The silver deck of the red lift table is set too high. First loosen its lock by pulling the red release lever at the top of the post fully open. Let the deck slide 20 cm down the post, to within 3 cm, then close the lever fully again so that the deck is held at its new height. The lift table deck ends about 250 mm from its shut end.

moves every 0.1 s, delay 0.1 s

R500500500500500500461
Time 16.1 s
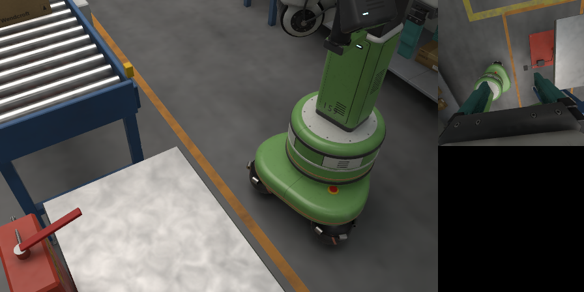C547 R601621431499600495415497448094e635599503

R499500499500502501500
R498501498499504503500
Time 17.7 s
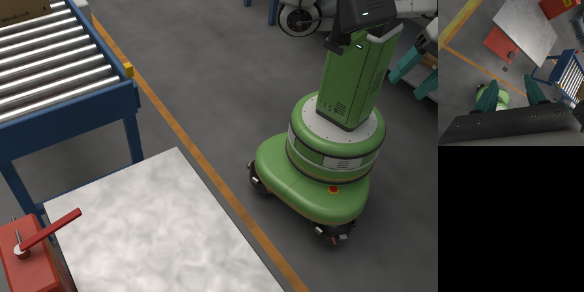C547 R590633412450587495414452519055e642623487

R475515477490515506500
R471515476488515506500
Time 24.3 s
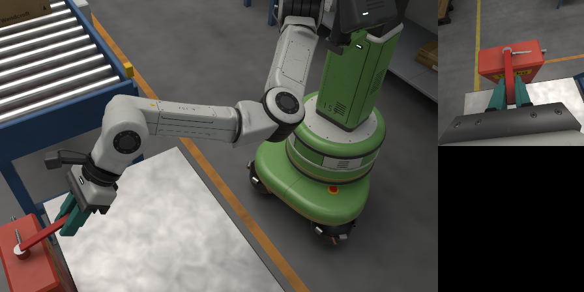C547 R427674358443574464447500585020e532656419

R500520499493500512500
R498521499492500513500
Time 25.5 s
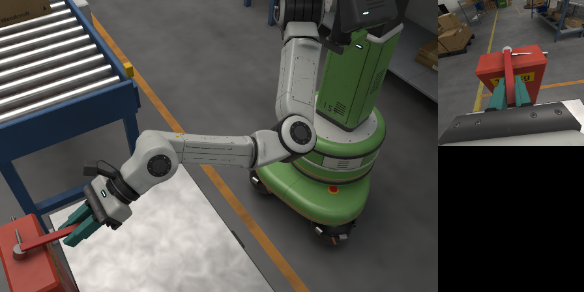C547 R426681357425546452447500584020e542679423

hold
hold
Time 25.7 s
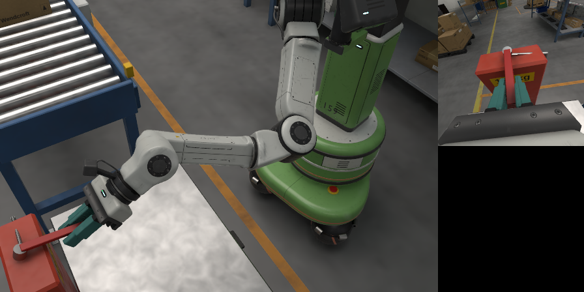C547 R426681357425546452447500584020e542679423

hold
hold
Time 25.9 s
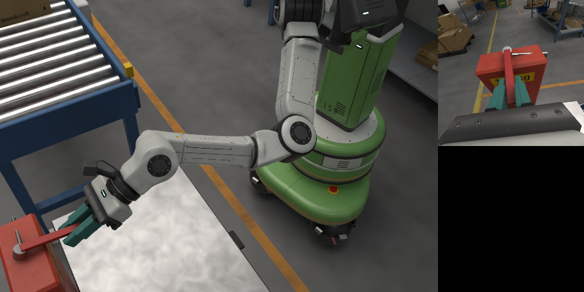C547 R426681357425546452447500584020e542679423

hold
hold
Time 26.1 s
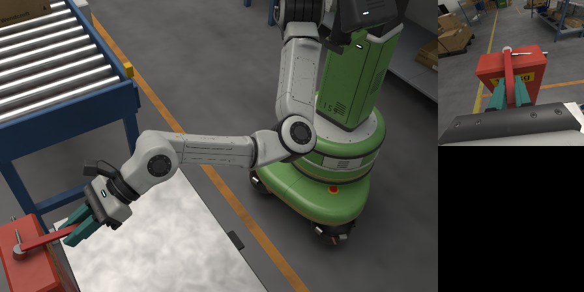C547 R426681357425546452447500584020e542679423

hold
hold
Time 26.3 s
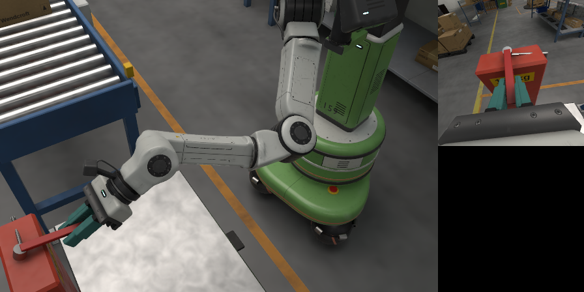C547 R426681357425546452447500584020e542679423

hold
hold
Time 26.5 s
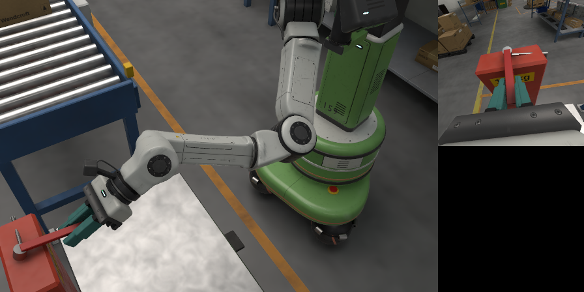C547 R426681357425546452447500584020e542679423

hold
hold
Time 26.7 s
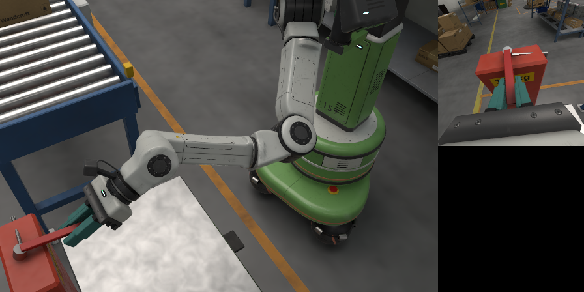C547 R426681357425546452447500585020e542679423

hold
R500509500502500497500
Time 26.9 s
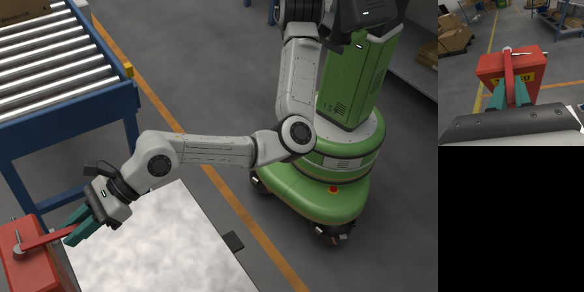C547 R426681357425546452447500585020e542679423

R501503501505500492500
R503496501508500487500
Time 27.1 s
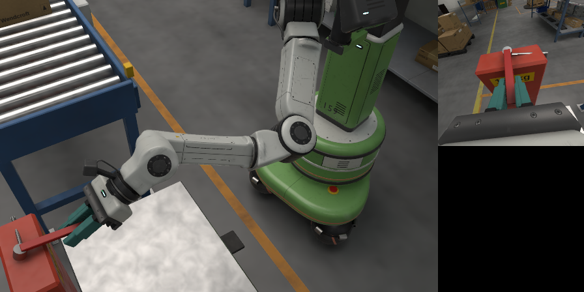C547 R426681357426548453447500585020e541676422

R503489502509500485500
R502487501509500486500
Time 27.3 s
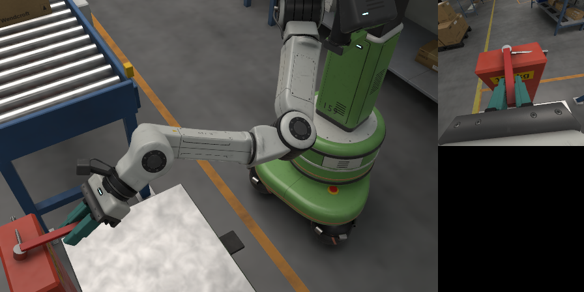C547 R427679358432559457447500585020e539667420

R501486500507500488500
R500488500505500491500
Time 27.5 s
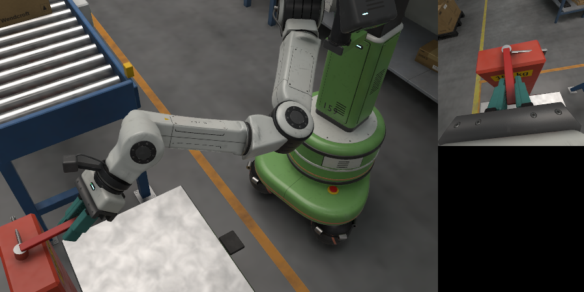C547 R427676358439569462447500585020e535659419

R499490499504499494500
R499494499
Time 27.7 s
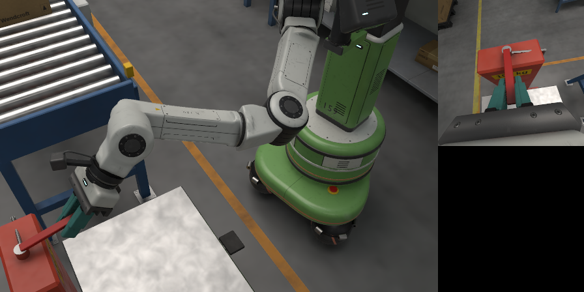C547 R427674358442573464447500585020e533657418

hold
hold
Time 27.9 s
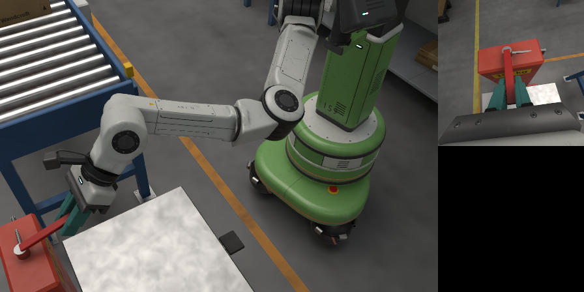C547 R427673358445576465447500585020e531654419

R500499500499500501540
R500499500499500501540
R501499500500500501540
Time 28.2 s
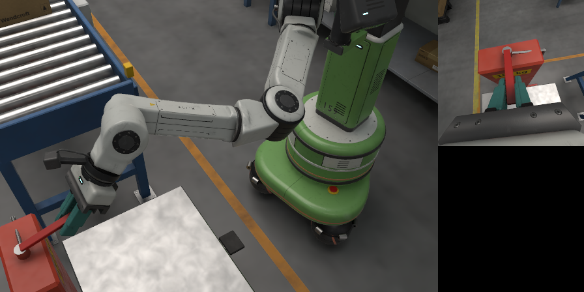C547 R427673358444576465447500585020e531654419

R501498501500500500540
R504494503499500500540
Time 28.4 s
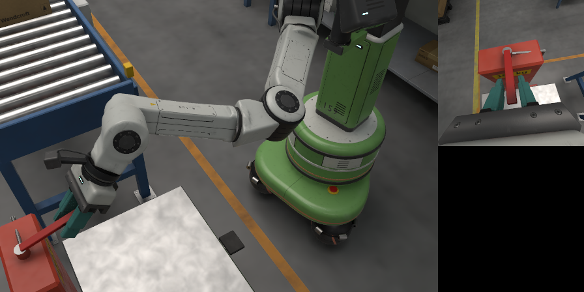C547 R427673358444575465447499585036e531654419

R507488505499500501540
R514478508499499502540
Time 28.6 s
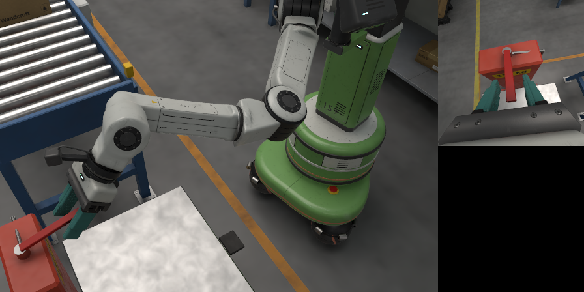C547 R429670359444575465447500585058e533654418

R519470511499500502536
R522464513499500503500
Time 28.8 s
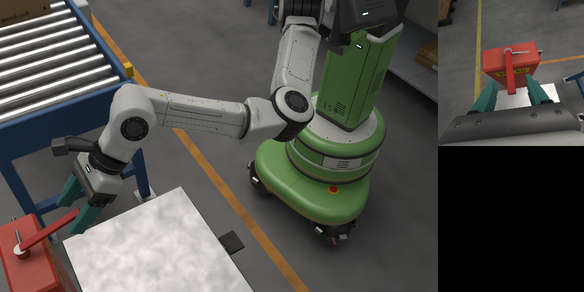C547 R431666361443574464446500584065e536654417

R522464514499500503500
R518470512498500502500
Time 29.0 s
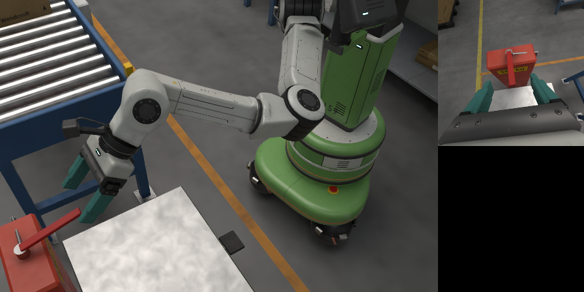C547 R436658364441572463446499584083e541652416

R514477509
R509486506
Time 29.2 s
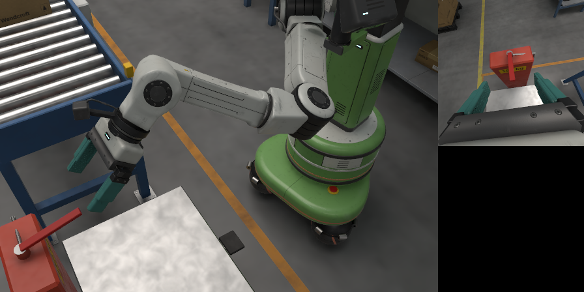C547 R440652366440571462446500584094e545650416

R505491503500500501500
R502496501
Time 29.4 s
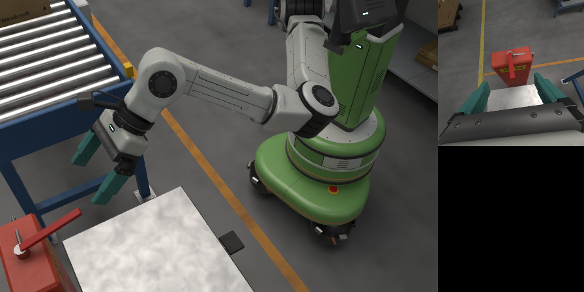C547 R441649367440571462446500584094e547649416

hold
hold
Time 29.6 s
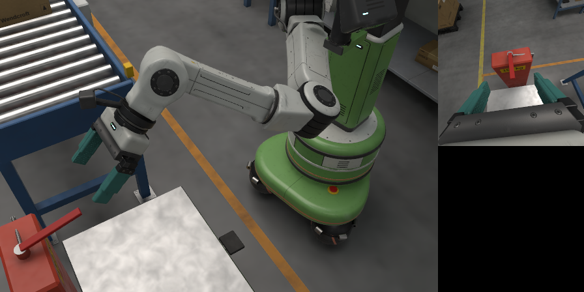C547 R442649367440570462446500584094e548649416

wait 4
R499500500
hold
R500500501
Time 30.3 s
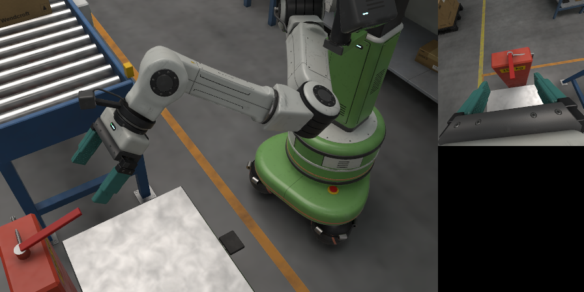C547 R441649367440570462446500584094e548649416

hold
hold
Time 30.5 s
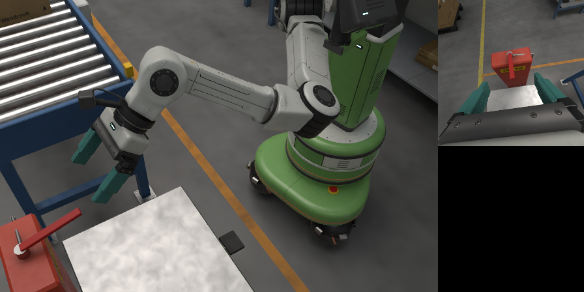C547 R442649367440570462446500584094e548649416

R500500500
hold
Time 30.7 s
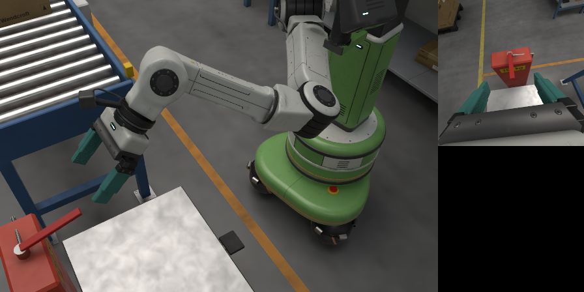C547 R442649367440570462446500584094e548649416

hold
hold
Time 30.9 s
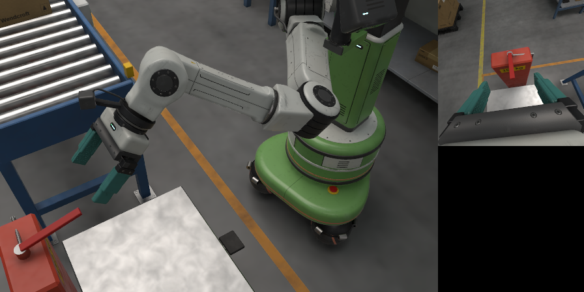C547 R442649367440570462446500584094e548649416

hold
hold
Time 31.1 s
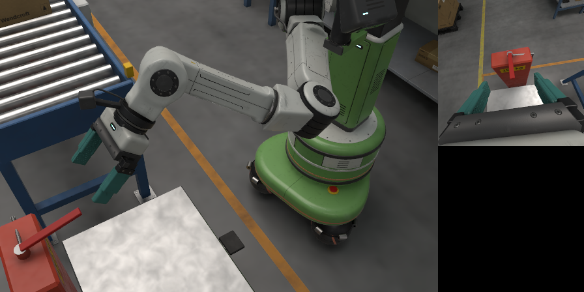C547 R442649367440570462446500584094e548649416

done
